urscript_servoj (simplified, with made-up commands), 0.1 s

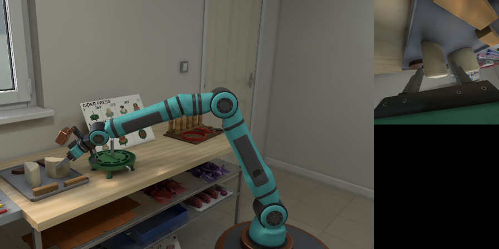R joints -52 22 88 -15 20 19, 677 750 75, 54 54 -65, -71 71 0, 67. Base. Camera -684 1274 671, 70 -66 -28, -68 -74 4
servoj([-0.9033, 0.3898, 1.5361, -0.2638, 0.3573, 0.3261])
rq_move(99)
set_base([0.000, 0.000, 0.0000])

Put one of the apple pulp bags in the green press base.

servoj([-0.9032, 0.3904, 1.5352, -0.2625, 0.3582, 0.3246])
rq_move(190)
